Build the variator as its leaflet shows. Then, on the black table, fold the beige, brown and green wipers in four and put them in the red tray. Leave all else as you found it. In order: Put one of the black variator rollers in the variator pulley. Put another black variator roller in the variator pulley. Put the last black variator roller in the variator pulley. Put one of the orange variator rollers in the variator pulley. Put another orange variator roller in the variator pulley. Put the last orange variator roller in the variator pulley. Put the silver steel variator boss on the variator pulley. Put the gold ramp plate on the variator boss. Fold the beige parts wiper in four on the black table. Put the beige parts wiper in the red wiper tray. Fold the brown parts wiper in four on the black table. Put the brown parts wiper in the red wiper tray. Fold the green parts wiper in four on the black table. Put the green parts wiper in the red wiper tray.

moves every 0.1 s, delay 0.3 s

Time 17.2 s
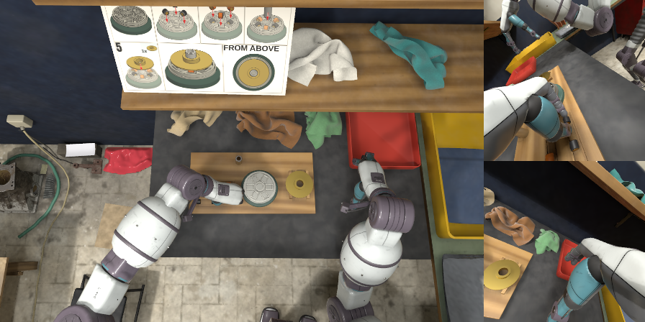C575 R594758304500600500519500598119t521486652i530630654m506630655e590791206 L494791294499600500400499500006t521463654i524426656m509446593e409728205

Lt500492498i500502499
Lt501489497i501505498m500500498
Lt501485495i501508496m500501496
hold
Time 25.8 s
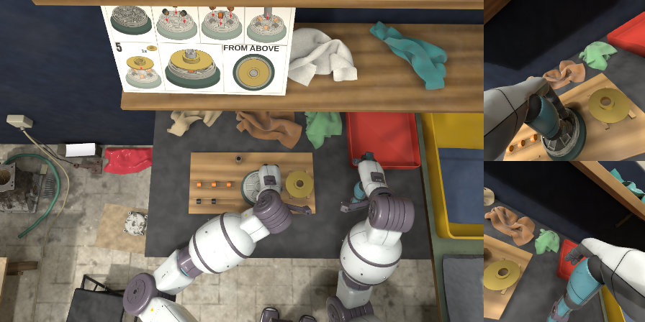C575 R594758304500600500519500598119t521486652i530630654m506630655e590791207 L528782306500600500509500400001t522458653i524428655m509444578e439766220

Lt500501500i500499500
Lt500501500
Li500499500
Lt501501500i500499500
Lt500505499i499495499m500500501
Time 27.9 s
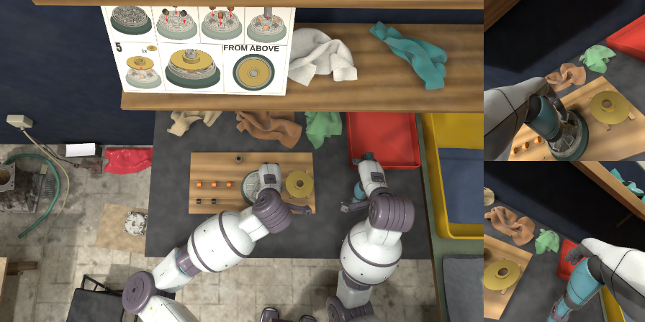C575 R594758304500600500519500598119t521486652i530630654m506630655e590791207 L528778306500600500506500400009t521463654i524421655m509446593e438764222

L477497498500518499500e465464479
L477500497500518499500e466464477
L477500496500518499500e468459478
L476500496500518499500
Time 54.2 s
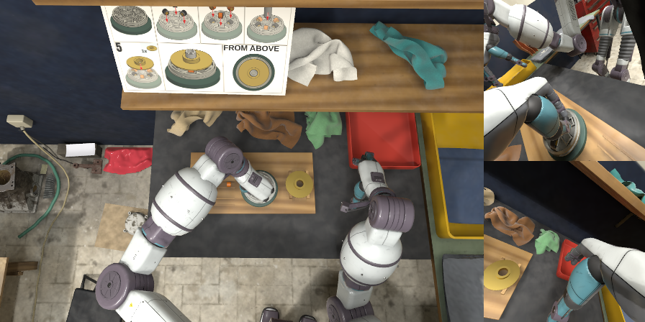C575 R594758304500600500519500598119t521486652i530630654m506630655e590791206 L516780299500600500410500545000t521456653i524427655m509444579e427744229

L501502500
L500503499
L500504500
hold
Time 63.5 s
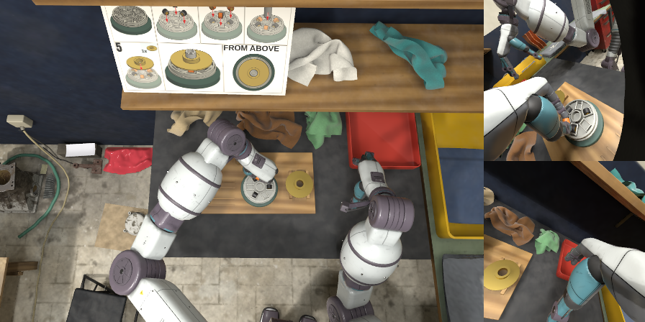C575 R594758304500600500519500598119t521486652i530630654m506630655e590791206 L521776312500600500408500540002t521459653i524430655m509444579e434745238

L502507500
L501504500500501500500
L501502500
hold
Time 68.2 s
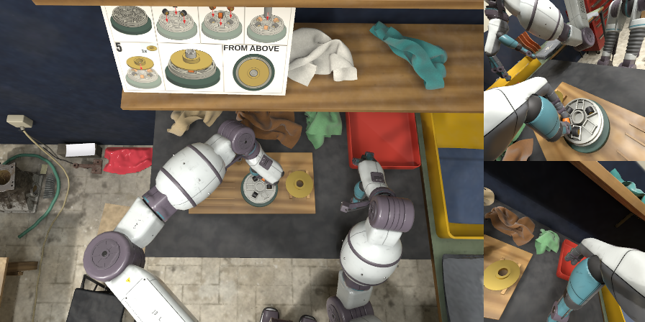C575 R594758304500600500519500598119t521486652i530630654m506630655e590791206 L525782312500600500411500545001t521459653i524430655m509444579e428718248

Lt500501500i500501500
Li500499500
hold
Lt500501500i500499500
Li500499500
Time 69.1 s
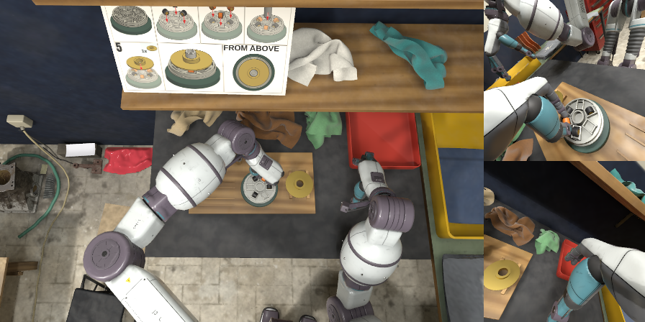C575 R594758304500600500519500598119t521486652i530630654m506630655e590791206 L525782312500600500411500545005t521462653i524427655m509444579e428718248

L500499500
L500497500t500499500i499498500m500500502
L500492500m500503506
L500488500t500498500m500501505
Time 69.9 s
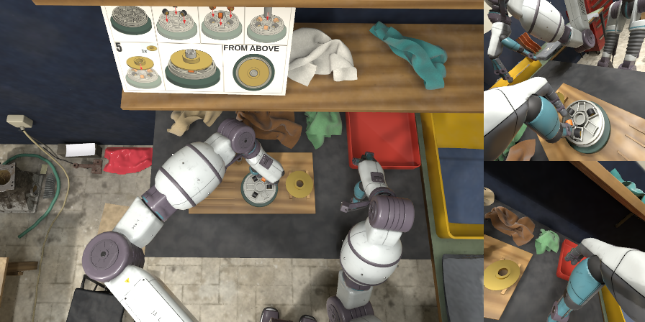C575 R594758304500600500519500598119t521486652i530630654m506630655e590791206 L525779312500600500411500545007t521462653i523423655m509446586e428717248

hold
L492496500500498500500t500503500i500497499
L482493499500496500500t500504500i499496499
L469492498500493500500t500504500
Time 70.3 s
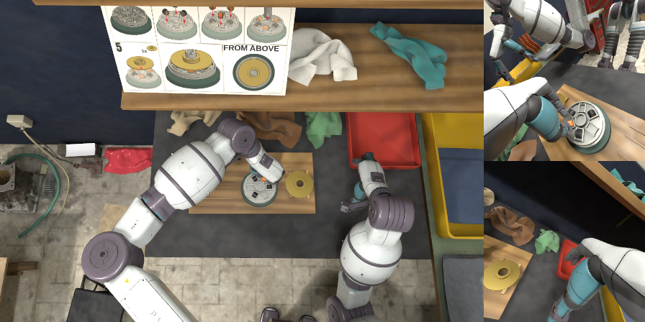C575 R594758304500600500519500598119t521486652i530630654m506630655e590791206 L525778312500600500411500545006t521461653i523423655m509446592e428716248

L460495496500491500500i500498500e476484473
L451499496500489500500e472481466
L446501496500487500500e472480463
L445503496500487500500e475480464
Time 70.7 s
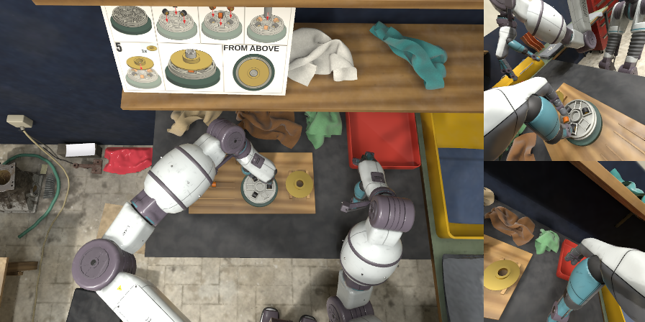C575 R594758304500600500519500598119t521486652i530630654m506630655e590791206 L516776312500600500408500539011t521465653i523419654m509445593e424714243

L447502496500487500500e478481465
L454503496500487500500
L462505497500487500500
L475506499500489500500
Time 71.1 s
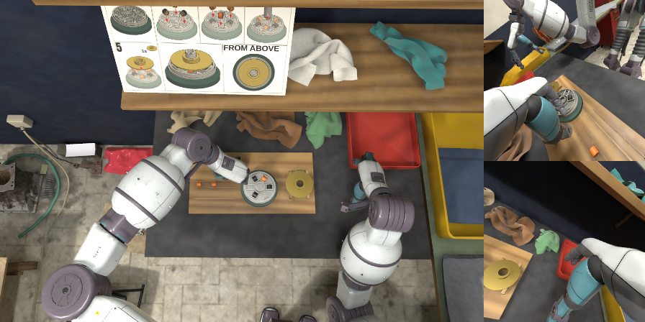C575 R593758304500600500519500598119t521486652i530630654m506630655e590791206 L495776310500600500403500522012t521465653i523419654m509445593e413706229

L487508500500491500500
L496514500500494500500
L499519500500496501500
L500519500
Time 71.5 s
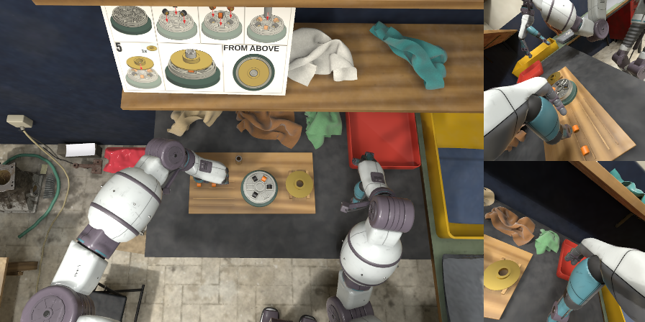C575 R593758304500600500519500598119t521486652i530630654m506630655e590791206 L482778309500600500400500506012t521465653i523419654m509445593e407701219

L500515500501499500500
L500511499
L500506500500499500500
L500502500
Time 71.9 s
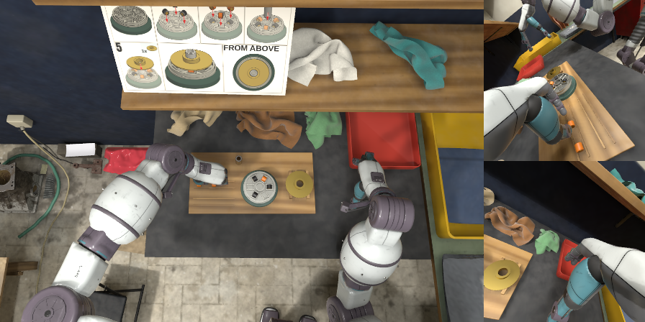C575 R594758304500600500519500598119t521486652i530630654m506630655e590791206 L481785309500600499400500501012t521465653i523419654m509445593e407701218

hold
hold
L500502500
L500504500
L500507500
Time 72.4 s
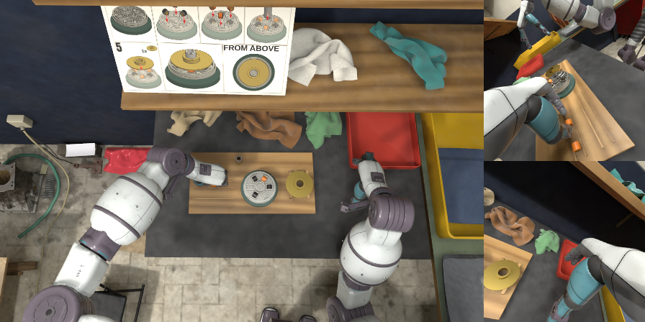C575 R594758304500600500519500598119t521486652i530630654m506630655e590791206 L481787309500600500400500500012t521465653i523419654m509445593e407702218

L499508500
L499508499
L499506499
L500504500
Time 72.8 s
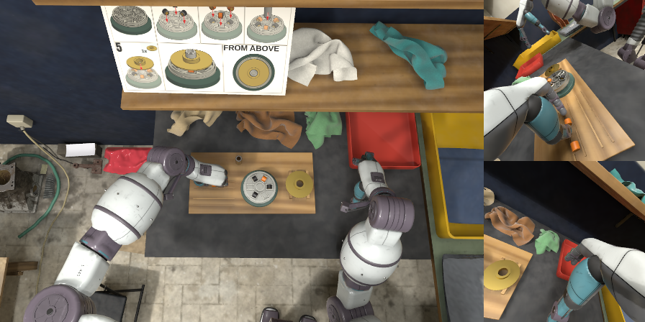C575 R594758304500600500519500598119t521486652i530630654m506630655e590791206 L481789309500600499400500500012t521465653i523419654m509445593e407703218

hold
hold
Lt501498500
Lt500495500i500503500
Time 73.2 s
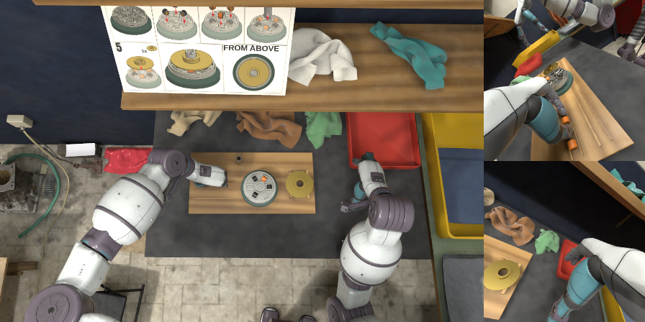C575 R594758304500600500519500598119t521486652i530630654m506630655e590791206 L481791309500600500400500500012t521465653i523419654m509445593e407703218

hold
Lt500496500i500504500
Lt500496500i500504500
hold
Lt500496500i500504500
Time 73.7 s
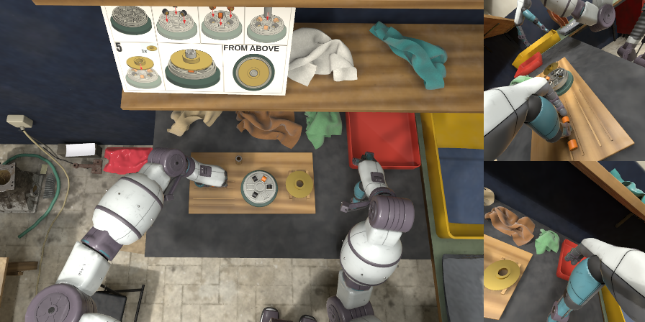C575 R594758304500600500519500598119t521486652i530630654m506630655e590791206 L481791309500600500400500500006t521460653i523422655m509445593e407703218

Lt500496500i500504500
Lt500501500i500499500
Lt500497499i500503499m500500499
Lt501494498i501506498m500500496
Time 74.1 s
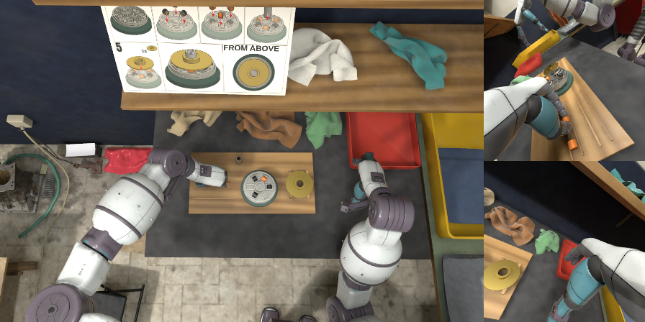C575 R594758304500600500519500598119t521486652i530630654m506630655e590791206 L481791309500600500400500500001t521457653i524425655m509445593e407703218

Lt501491497i501509497
Lm500500496
Lt501492498i501508498m500500496
Lm500500496
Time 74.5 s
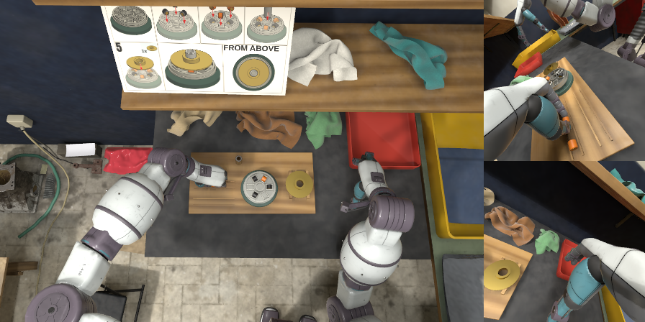C575 R594758304500600500519500598119t521486652i530630654m506630655e590791206 L481791309500600500400500500000t521457653i524426655m509445590e407703218

Lm500500496
Lm500500496
hold
Lm500500496
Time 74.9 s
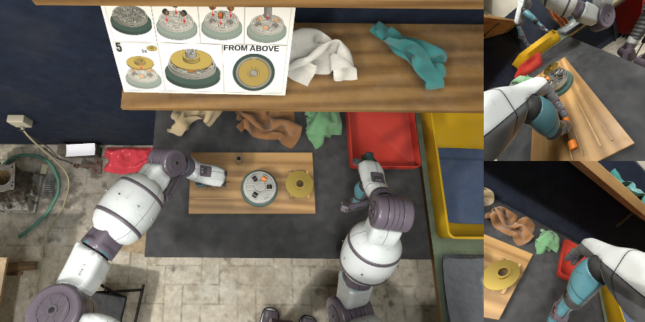C575 R594758304500600500519500598119t521486652i530630654m506630655e590791206 L481791309500600500400500500000t521456653i524427655m509445585e407703218

hold
hold
L500498500m500499498
L500494500
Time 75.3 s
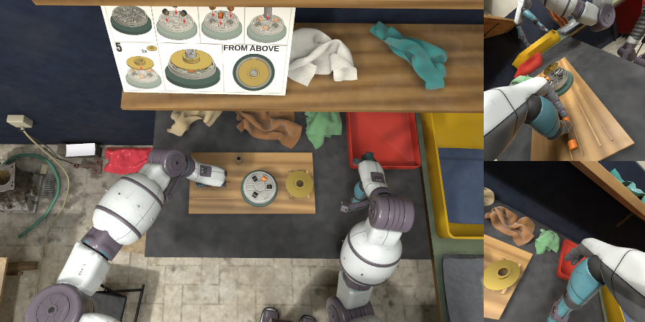C575 R594758304500600500519500598119t521486652i530630654m506630655e590791206 L481791309500600500400500500000t521456653i524427655m509445581e407703218

L500488500
L503477499500497500500
L509464498500493500500
L517464496500490500500
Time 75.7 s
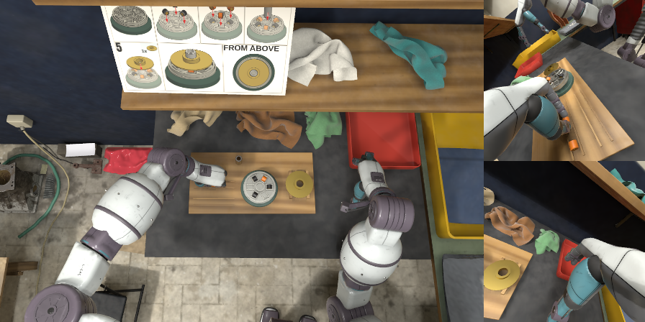C575 R594758304500600500519500598119t521486652i530630654m506630655e590791206 L481790309500600500400500500000t521456653i524427655m509444579e407703218

L524477494500488500500
L533492492500486499500
L543498490500485499500
L550499488500485499500
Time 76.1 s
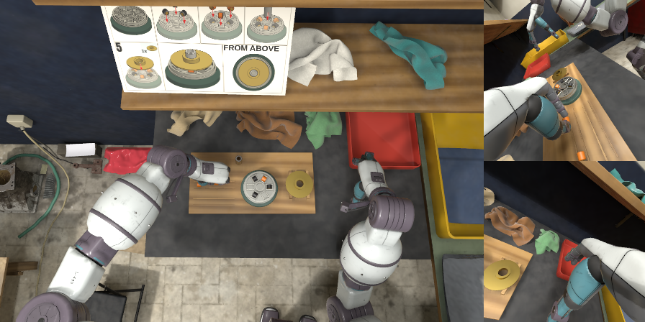C575 R594758304500600500519500598119t521486652i530630654m506630655e590791206 L485777308500600500401500489000t521456653i524427655m509444579e405699215

L555499487501485500500e504504510
L553499487501485500500
L548498489501485499500
L537500491500486499500
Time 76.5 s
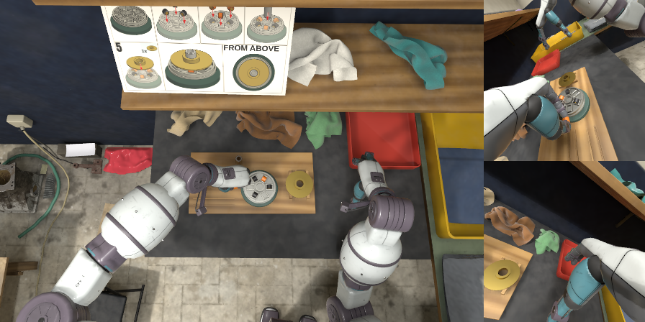C575 R593758304500600500519500598119t521486652i530630654m506630655e590791207 L505776303499600499406499467000t521456653i524427655m509444579e406700216

L526501493500489499500
L517504495501492499500
L512508497501495499500
L509510498500497500500
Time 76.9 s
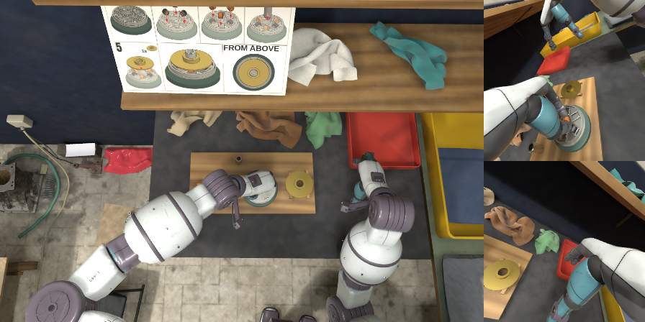C575 R594758304500600500519500598119t521486652i530630654m506630655e590791207 L520776299500600499413499451000t521456653i524427655m509444579e408702220

L505509499500498500500
L502507500
L500504500501499500500
L500502500
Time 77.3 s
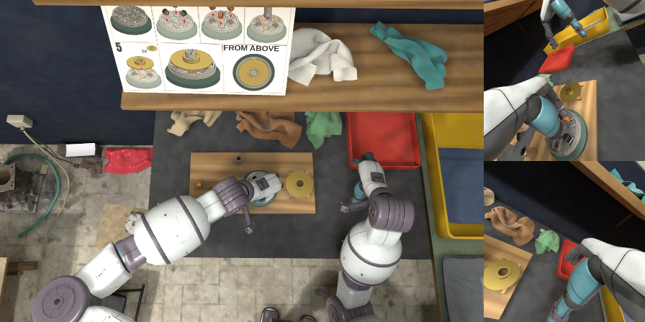C575 R594758304500600500519500598119t521486652i530630654m506630655e590791207 L525779298500600499417500445000t521456653i524427655m509444579e409705223

hold
hold
hold
L499500499
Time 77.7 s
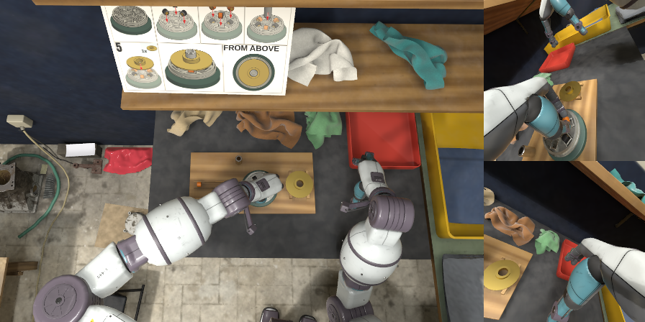C575 R594758304500600500519500598119t521486652i530630654m506630655e590791207 L525780298500600500417500444000t521456653i524427655m509444579e409706223

L498501499
L498502499
L499503500
L500503500
L500503500
L500503500
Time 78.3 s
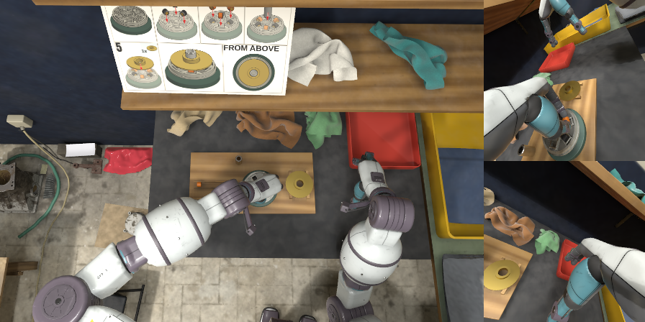C575 R594758304500600500519500598119t521486652i530630654m506630655e590791207 L524781298500600500417500444000t521456653i524427655m509444579e409705222

L500503500
hold
L500501500
hold
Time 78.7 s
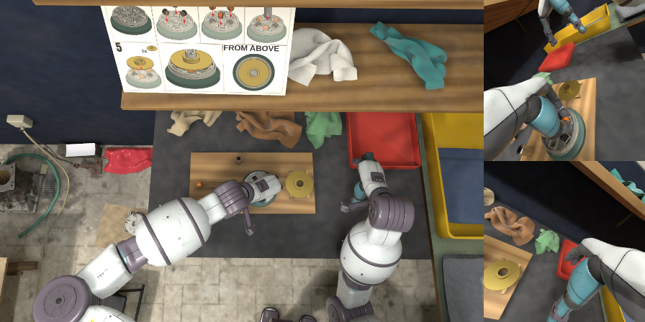C575 R594758304500600500519500598119t521486652i530630654m506630655e590791207 L524782298500600500417500444000t521456653i524427655m509444579e409706222

hold
Lt501496499i501504499
Lt501500500i500501500
Lt500501500i500499500
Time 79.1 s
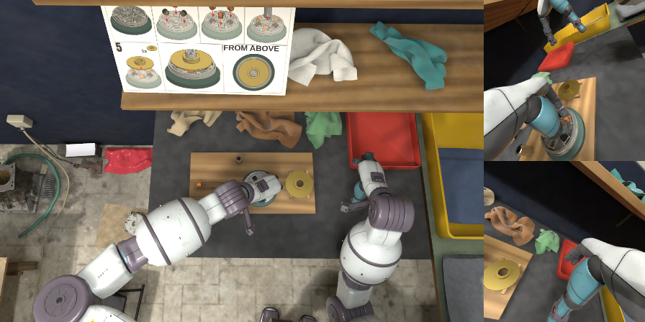C575 R594758304500600500519500598119t521486652i530630654m506630655e590791207 L524782298500600500417500444000t521456653i524427655m509444579e409706223

hold
Lt500501500i500499500
Lt500501500i500499500
Lt500502500i500498500
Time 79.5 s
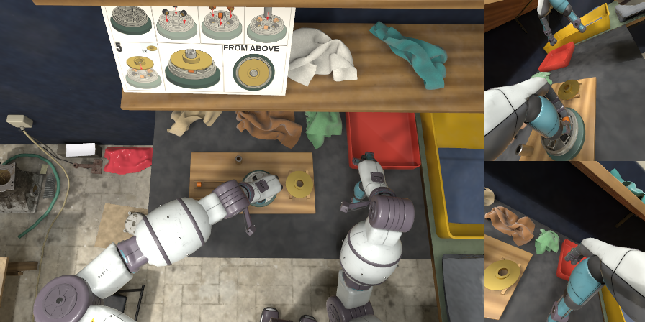C575 R594758304500600500519500598119t521486652i530630654m506630655e590791207 L524782298500600500417500444002t521458653i524425655m509444579e409706223

Lm500500501
Lt500502500m500500502
Lm500501509
L500499500m500501506
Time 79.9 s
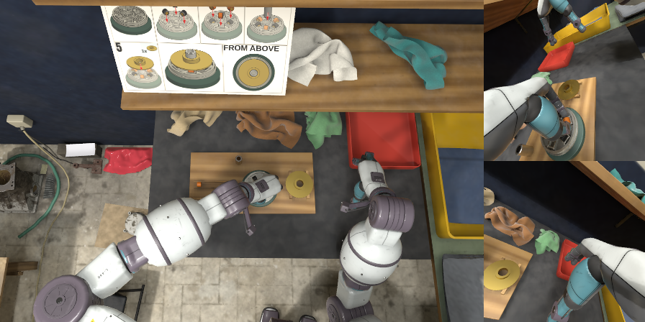C575 R594758304500600500519500598119t521486652i530630654m506630655e590791207 L524782298500600500417500444004t521459653i524424655m509444579e409706223

L500497500m499501509
L500492500m499500506
L500487500m500500506
L500488500
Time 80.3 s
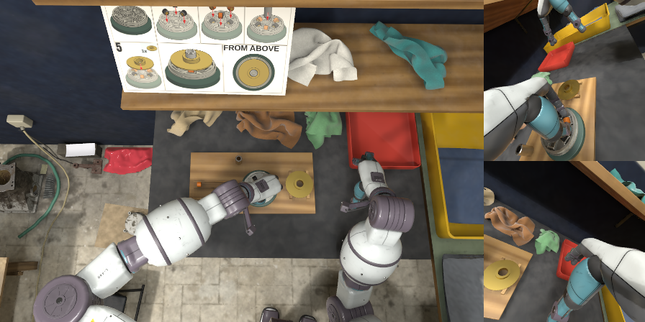C575 R594758304500600500519500598119t521486652i530630654m506630655e590791207 L524782298500600500417500444006t521460653i524423655m509445586e409706223

L500493500m500500502
hold
hold
hold
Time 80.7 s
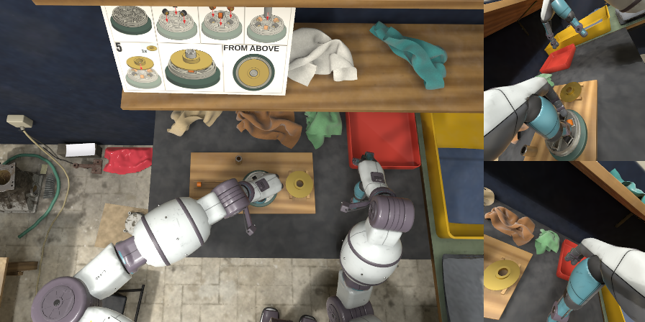C575 R594758304500600500519500598119t521486652i530630654m506630655e590791207 L524778298500600501417500444005t521460653i524423655m509445592e409705222

L493497501499502500500t500504500i499497500
L484493503499504500500t500505500i499496500
L472492506500507500500i499496500
L463495507500510500500
L455498508500511500500
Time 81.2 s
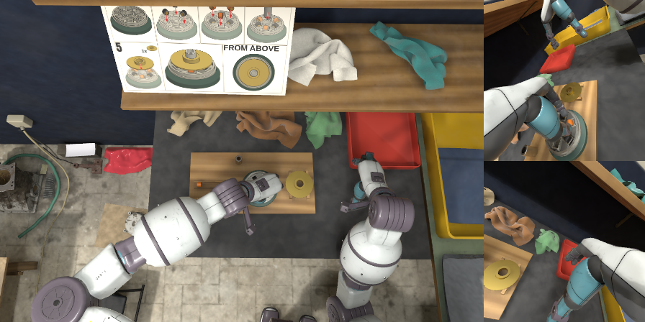C575 R594758304500600500519500598119t521486652i530630654m506630655e590791207 L524778298500600500417500445006t521461653i524423655m508446593e409704222

L451500510500511500500
L448501511500511500500
L446502511499511500500
L447503510499511500500
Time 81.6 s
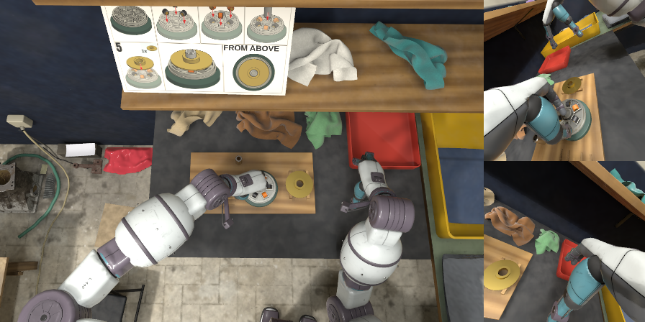C575 R594758304500600500519500598119t521486652i530630654m506630655e590791207 L510775301500600500411500455012t521465653i523419655m508445593e405699215

L449503510499511501500
L454502509500512501500
L458503508500512501500
L466504506500511501500
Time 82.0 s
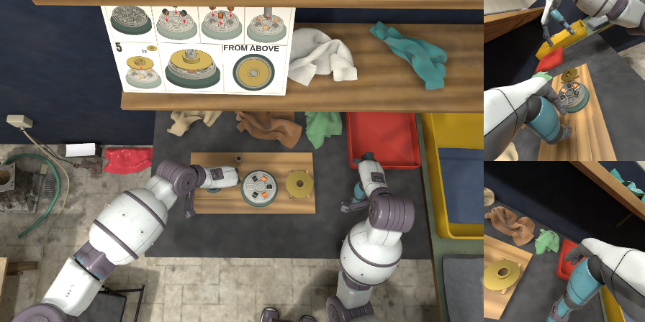C575 R594758304500600500519500598119t521486652i530630654m506630655e590791207 L486776305501600500404501471012t521465653i523419655m508445593e403694209

L474505505499511501500
L485506503499510501500
L493508502500508501500
L498513501500505501500e503504508
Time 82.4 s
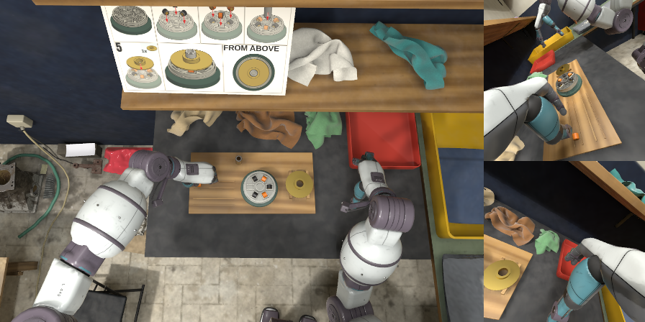C575 R594758304500600500519500598119t521486652i530630654m506630655e590791207 L472777308501600501401501485012t521465653i523419655m508445593e403694209

L499518500500504501500e503504508
L501518500
L501516500500502500500
L500510500
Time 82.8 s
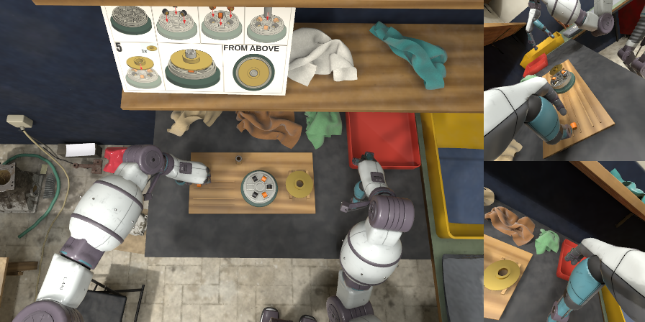C575 R594758304500600500519500598119t521486652i530630654m506630655e590791207 L468780309500600500400500497012t521465653i523419655m508445593e404697212

L500506500
hold
L500500500
hold
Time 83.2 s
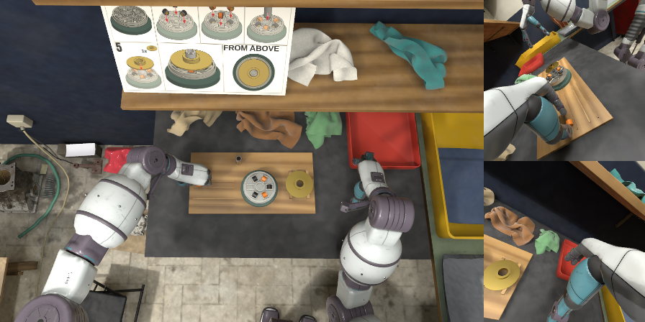C575 R594758304500600500519500598119t521486652i530630654m506630655e590791207 L468786309500600500400500500012t521465653i523419655m508445593e405698214

hold
L500502500
L500504500
L500507500
L500509500
L500508500
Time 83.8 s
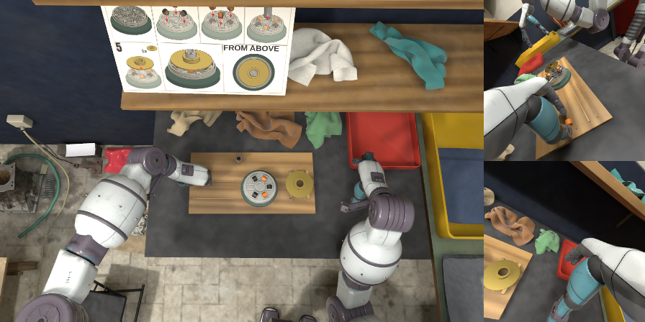C575 R594758304500600500519500598119t521486652i530630654m506630655e590791207 L468787309500600500400500499012t521465653i523419655m508445593e405699214

L500506500
L500504501
hold
hold
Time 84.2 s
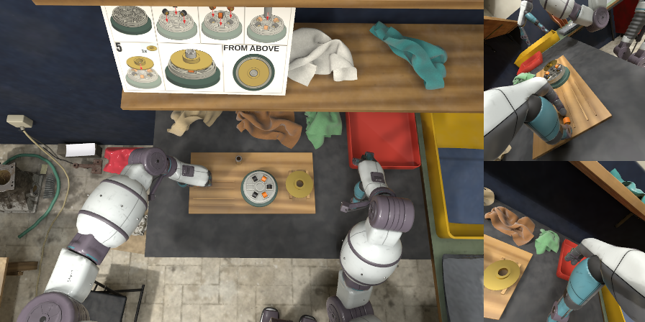C575 R594758304500600500519500598119t521486652i530630654m506630655e590791207 L468790309500600500400500499012t521465653i523419655m508445593e405700214

hold
Lt500496500i500504500
Lt500495500i500505500
Li501506500
Lt500496500i501506500
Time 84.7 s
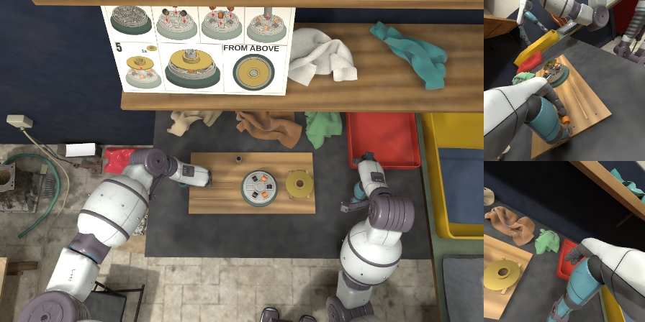C575 R594758304500600500519500598119t521486652i530630654m506630655e590791207 L468791309500600500400500499012t521465653i523419655m508445593e405700215

Lt500496500i501506500
Li500506500
Lt500501500i500501500
Lt501497499i501504498m500500499
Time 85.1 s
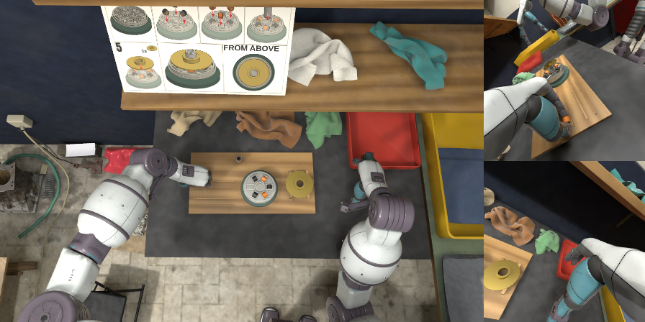C575 R594758304500600500519500598119t521486652i530630654m506630655e590791207 L468791309500600500400500499004t521460653i524425655m508445593e405700215

Lt501493498i501507497m500500496
Lt501490497i501509497
Lm500500496
Lm500500496
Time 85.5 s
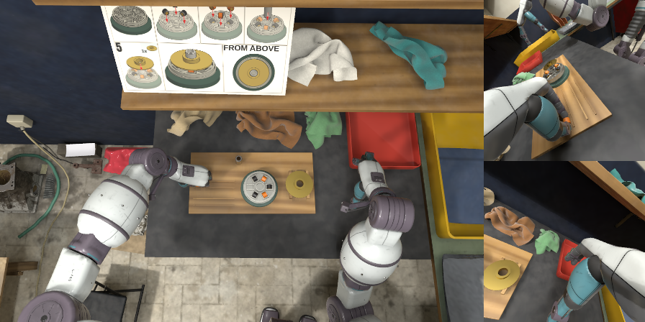C575 R594758304500600500519500598119t521486652i530630654m506630655e590791207 L468791309500600500400500499002t521460653i524428655m508445593e405700215

Lm500500496
Lm500500496
Lm500500496
hold
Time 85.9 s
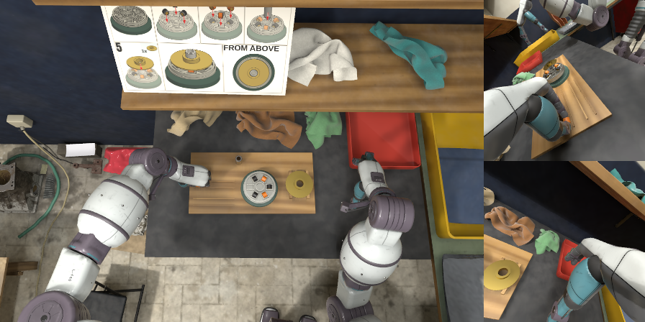C575 R594758304500600500519500598119t521486652i530630654m506630655e590791207 L468791309500600500400500499001t521458653i524428655m508445587e405700215

Lm500500496
hold
L500498500m500499497
L500495500
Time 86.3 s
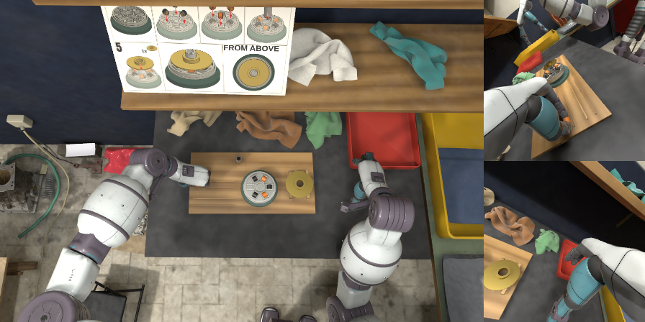C575 R594758304500600500519500598119t521486652i530630654m506630655e590791207 L468791309500600500400500499001t521458653i524428655m509445583e405700215

L500489500500499500500
L501484500500496500500
L504475499500490500500
L507470499500485500500
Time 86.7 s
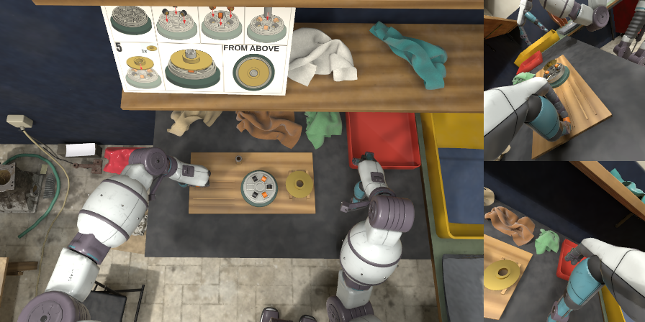C575 R594758304500600500519500598119t521486652i530630654m506630655e590791207 L468790309500600500400500499001t521458653i524428655m509444579e405700215

L510473499500483500500
L512482499500482500500
L514491499500482499500
L515496499500482499500
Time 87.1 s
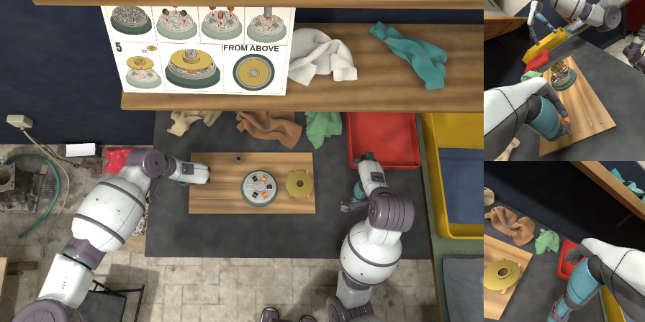C575 R593758304500600500519500598119t521486652i530630654m506630655e590791207 L469781309500600500401500487001t521458653i524428655m509444579e403696210

L517499499500482500500
L518499499500482500500
L519499499501482500500
L520499498501482500500
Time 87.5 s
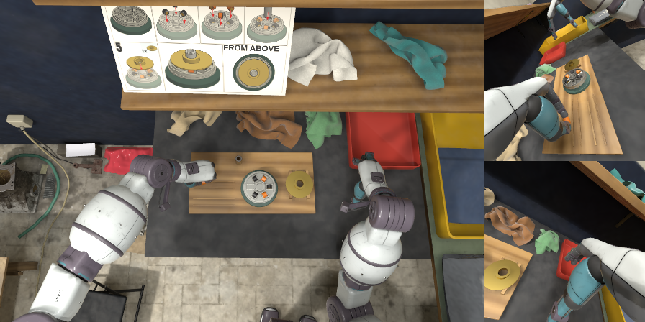C575 R594758304500600500519500598119t521486652i530630654m506630655e590791207 L474776308500600500407500463001t521458653i524428655m509444579e402692206

L521499498501482500500
L522499498501482500500
L523500499501482499500
L524500499500482499500
